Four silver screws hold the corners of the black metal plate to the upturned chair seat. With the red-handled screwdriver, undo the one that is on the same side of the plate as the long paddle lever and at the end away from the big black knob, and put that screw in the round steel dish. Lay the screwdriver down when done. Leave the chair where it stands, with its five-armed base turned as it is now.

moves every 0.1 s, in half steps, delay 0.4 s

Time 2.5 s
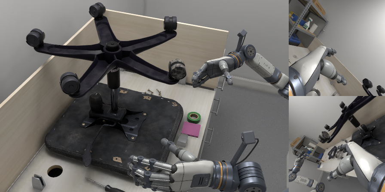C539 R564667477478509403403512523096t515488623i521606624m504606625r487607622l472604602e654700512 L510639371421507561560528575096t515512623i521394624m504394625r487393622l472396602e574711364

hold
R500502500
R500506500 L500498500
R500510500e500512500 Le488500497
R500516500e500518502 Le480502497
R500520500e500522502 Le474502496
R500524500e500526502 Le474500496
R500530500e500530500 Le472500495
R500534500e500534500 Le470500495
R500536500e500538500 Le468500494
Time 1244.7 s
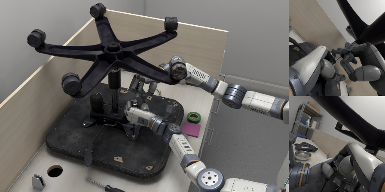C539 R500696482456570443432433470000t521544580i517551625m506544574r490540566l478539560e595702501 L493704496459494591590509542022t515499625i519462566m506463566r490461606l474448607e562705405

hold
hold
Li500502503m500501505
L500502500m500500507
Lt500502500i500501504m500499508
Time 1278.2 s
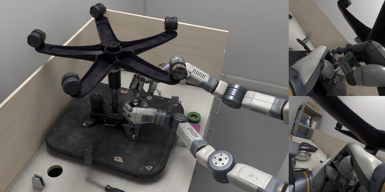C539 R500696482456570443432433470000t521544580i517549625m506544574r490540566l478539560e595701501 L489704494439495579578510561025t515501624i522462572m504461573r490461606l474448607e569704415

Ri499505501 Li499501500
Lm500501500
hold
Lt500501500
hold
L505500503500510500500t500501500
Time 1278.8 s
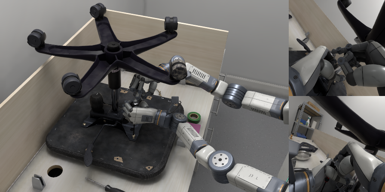C539 R500696482456570443432433470000t521544580i517551625m506544574r490540566l478539560e595701501 L489704494439495579579510561020t515500624i520465574m505465575r490461606l474448607e569704415

L511500507500530500500t500499500e457508440
L517500506502548500500t500499500
L525498508502564500500
Ri499503500 L527500507500566500500t500501500
L520500501498550500500t500501500
L513500499500534500500t500500499
L511498498500528502500t500499500
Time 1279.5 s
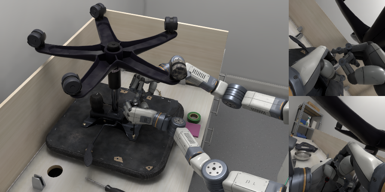C539 R500696482456570443432433470000t521544580i517551626m506544574r490540566l478539560e595701501 L492704496456495590589509544019t515500624i520466574m505465574r490461606l474448607e561705404

Ri499502500 L511502498500526500500e500512490
L504504499500516500500
L500504498t500501500
Lt500501500
Ri499503500 L500498500500500500500
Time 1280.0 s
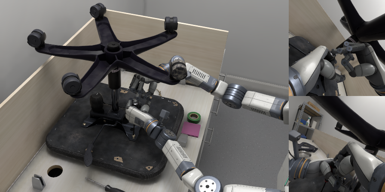C539 R500696482456570443432433470000t521544580i517551625m506544574r490540566l478539560e595701501 L500704497501495600600510500019t515500624i520466574m505465574r490461606l474448607e556707391

hold
Lt500499500
Lt500499500i500498497m500499495
Lt500501500m500500494
Lt500501500i500499497m500499495
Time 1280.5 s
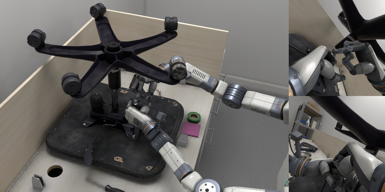C539 R500696482456570443432433470000t521544580i517550625m506544574r490540566l478539560e595701501 L500704497505495600599509495020t515500625i520466574m505465574r490461606l474448607e556708391

Lt500500499i500498497m500498496
Lt500499500i500498497
Li500498497m500498497
Li501498497m501498497
Lt500501500i501498497m501498497
Lt500500499i501498497m501498497
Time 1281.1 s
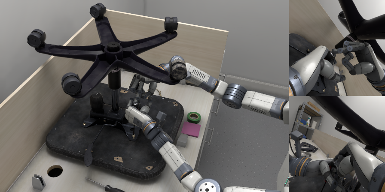C539 R500696482456570443432433470000t521544580i517551625m506544574r490540566l478539560e595701501 L500704497506495600599509495022t515500624i520463569m505463567r490461606l474448607e556708391

Ri500501500 Li500498497m500497497
Li500498497m499497498
hold
Li500498498m498497499
L498500500500500500500
L496498499500490500500
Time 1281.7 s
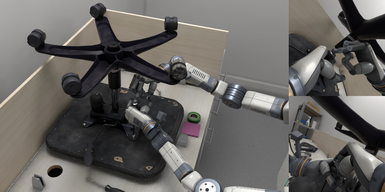C539 R500696482456570443432433470000t521544580i517551625m506544574r490540566l478539560e595701501 L500704497505495600599509495024t515499624i521460565m505461565r490461606l474448607e556708391

Ri500501500 L492498500500480500500
L489500502500474502500
L485500501500466502500
Ri499501500 L478500499500446500500
L472500495500434500500
L475502494498438500500
L479502493500448500500
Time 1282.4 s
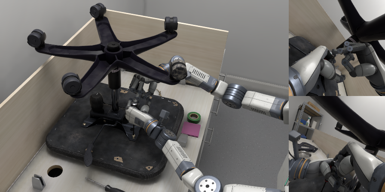C539 R500696482456570443432433470000t521544580i517550625m506544574r490540566l478539560e595701501 L498704497489494599599510511024t515499624i520460565m504461565r490461606l474448607e557706394

L487502495500464500500
Ri499502500 L495502497500484500500
R499502498
Ri499503500
hold
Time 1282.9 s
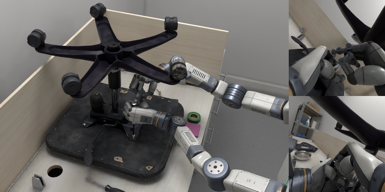C539 R500696482456570443432433470000t521544580i517549625m506544574r490540566l478539560e595701501 L490704495442495581581509559024t515499624i520460565m504461565r490461606l474448607e568704414

Ri499504501 L500500500i500502503m500500506
Lt500499500m500499507
Lt500500501i500501504m501499507
Li500501504m501500507
Ri499503500 Li500502503m501502503
Lt500502500m500504501
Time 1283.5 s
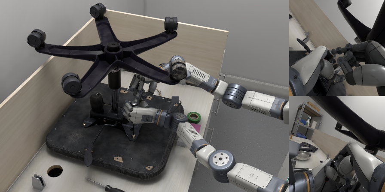C539 R500696482456570443432433470000t521544580i517549625m506544574r490540566l478539560e595701501 L489704494439495579578509561024t515499624i520460566m504461566r490461606l474448607e569703415

Lt500501500i500503502m499504499
Li499502502
Lt500499500i499502502
Li499502502m500500499
Ri499504501 Lt500501500
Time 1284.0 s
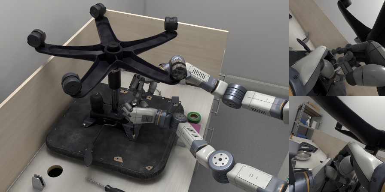C539 R500696482456570443432433470000t521544580i517550625m506544574r490540566l478539560e595701501 L489704494439495579578509561022t515500625i520463571m505462575r490461606l474448607e569703415

Li500502502
Lt500500499
L503500503500510500500t500499500i501501500
Ri499503500 L509500506500528500500i501499497
L515500506500546500500t500501500e446508419
L525500508500564500500i500498498
L527500507500568500500t500499500i499497499
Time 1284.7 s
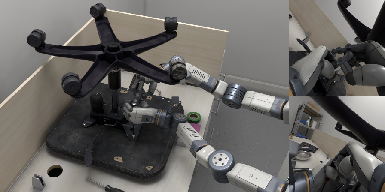C539 R500696482456570443432433470000t521544580i517550625m506544574r490540566l478539560e595701501 L490704495441495581580509559019t515500624i520467576m504465574r490461606l474448607e568704413

Ri499504501 L522500501500552500500t500499500
L516500502500536502500i499499501
L512500501500528502500i499501502
L510502500500526500500i500503502e500510490
L506504499498516500500i501504500e501508494
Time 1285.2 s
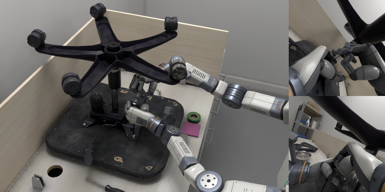C539 R500696482456570443432433470000t521544580i517549625m506544574r490540566l478539560e595701501 L497704497487494599599509513020t515500624i519464573m504465574r490461606l474448607e556706393

L502504500498506500500i502504500
Li502503498
Ri499503500 Li501501498
Li500498498
L500500500500500500500i499497499m501500494
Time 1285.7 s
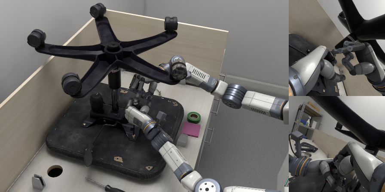C539 R500696482457570443432433470000t521544580i517550625m506544574r490540566l478539560e595701501 L500704497505495600599509495019t515500624i520467575m504465574r490461606l474448607e556708391

Ri499504501 Li498496500
Li498496500m501499495
Li498496500m501499496
Ri499503500 Li499497498m501499495
Lm501499495
hold
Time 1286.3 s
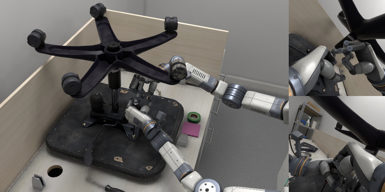C539 R500696482456570443432433470000t521544580i517550625m506544574r490540566l478539560e595701501 L500704497506495600599509495019t515500624i519465573m505465569r490461606l474448607e556708391

Lm500498496
Ri500501500 Lm499498497
hold
Lt500502500m499497498
hold
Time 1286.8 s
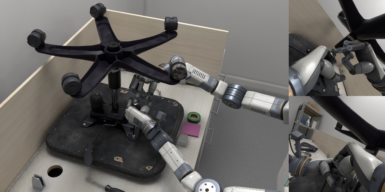C539 R500696482456570443432433470000t521544580i517551625m506544574r490540566l478539560e595701501 L500704497506495600599509495022t515500624i518461571m506464567r490461606l474448607e556708391

Ri499502500 Lt500499500m500497498
Lt500499500
Lm501498497
L498498500502494500500t500502500
L492498500502484500500m502498496
Ri499503500 L490500500500476500500t500499500
L488500499498474500500m501499495
L482498500500460500500
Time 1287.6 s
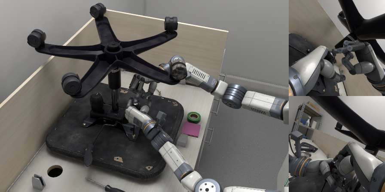C539 R500696482456570443432433470000t521544580i517550625m506544574r490540566l478539560e595701501 L500704497506495600599509495023t515500624i518461571m505463568r490461606l474448607e556708391

L474498498500438500500t500502500m499498496
L474500496498432500500m498498497
L479502493498442500500t500500499m497497499
L483502494500454500500t500498500m498496499
L491502496500472500500m499496500
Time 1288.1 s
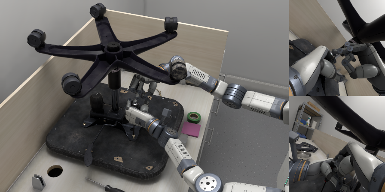C539 R500696482456570443432433470000t521544580i517550625m506544574r490540566l478539560e595701501 L496704497482494598598509519022t515500624i518461571m506464566r490461606l474448607e557705395

Lt500501500m501496499
Lm502497498
Ri499504501 Lt500499500m503498496
Lt500499500m503499494
Li501502502m502503502
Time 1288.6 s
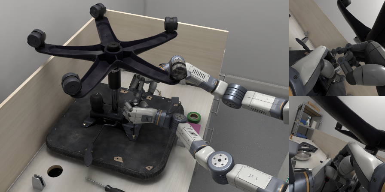C539 R500696482456570443432433470000t521544580i517549625m506544574r490540566l478539560e595701501 L489704494439494579578510561023t515500624i518461571m504462568r490461606l474448607e569703415

Ri499504501 Lt500502500i501503502m500501504
Lt500502500m499500507
Lt500499500i501503502m498499507
Ri499503500 Lt500499500m499501504
Ri499502500 Lm500502500
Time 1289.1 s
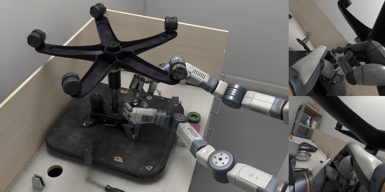C539 R500696482456570443432433470000t521544580i517550625m506544574r490540566l478539560e595701501 L489704494439494579578510561021t515500624i519463572m507463569r490461606l474448607e569703415

Lt500501500
hold
Lt500499500
Lt500499500
hold
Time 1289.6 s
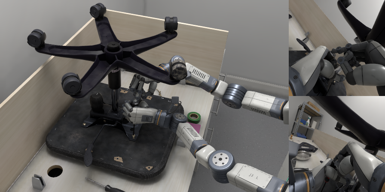C539 R500696482456570443432433470000t521544580i517550625m506544574r490540566l478539560e595701501 L489704494439494579578510561020t515500624i520466574m506464574r490461606l474448607e569703415

hold
L505500503500518498500t500501500
L513498507500538500500
L519498505500558500500t499500500e441506405
Ri499502500 L527500507500570500500t500499500
L526502504500560500500
L518502500500542500500
Ri499503500 L513500499500532500500t500501500m500501500
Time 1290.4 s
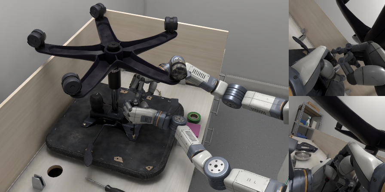C539 R500696482456570443432433470000t521544580i517550625m506544574r490540566l478539560e595701501 L491704495450495586586509550020t515500624i520466574m506464574r490461606l474448607e564705407

L511500498500528500500t500501500
L508502500498522500500e502512492
Ri499504500 L502504499e501506496
L499502498500504500500t500499500
L500500500t500499500
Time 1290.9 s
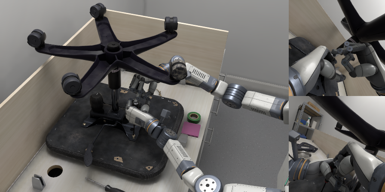C539 R500696482456570443432433470000t521544580i517549625m506544574r490540566l478539560e595701501 L499704497495494600599509506019t515499624i520466574m506465574r490461606l474448607e556706392

Lt500501500
Lt500501500
Lt500500499
Ri499504500 Lt500499500i500499497m500499496
Li500499496m500499494
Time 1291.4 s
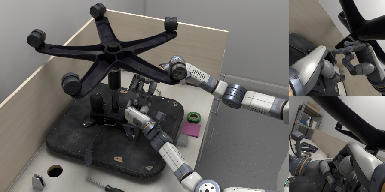C539 R500696482456570443432433470000t521544580i517550625m506544574r490540566l478539560e595701501 L500704496506495600599509495019t515500624i520466574m506465574r490461606l474448607e557709391

hold
Lt500501500i500498497m500498496
Lt500500499m500498497
Lt500500499i500498498m499498497
Lt500499500i500498497m499498496
Lm499498497
Li500498497m500498497
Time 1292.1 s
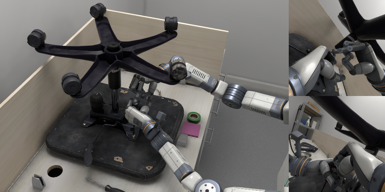C539 R500696482456570443432433470000t521544580i517551625m506544574r490540566l478539560e595701501 L500704497506495600599509495020t515500625i520465570m506464568r490461606l474448607e557709391

Li500498497m500497498
Li500498498m501497499
Ri500502500 Li500497498m501496499
Lt500502500
Lt500502500m501496499
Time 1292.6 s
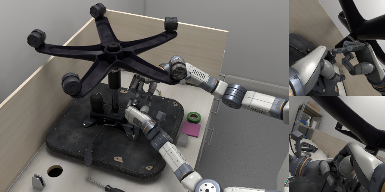C539 R500696482456570443432433470000t521544580i517551625m506544574r490540566l478539560e595701500 L500704497505495600599509495022t515499624i520461566m505462565r490461606l474448607e557708391

L498498500501492502500
Ri499501500 L492498500501480502500
L489498502500474500500
L487498501500466500500
L478498499500448500500
L472500497500434500500
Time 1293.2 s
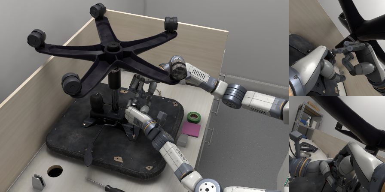C539 R500696482456570443432433470000t521544580i517551625m506544574r490540566l478539560e595701501 L499704497501494600600510500026t515501624i520459566m507460565r490461606l474448607e556708391

L475500494498436500500
R500502500 L479500493498446500500
L487500495500462500500
L495500497500482500500
hold
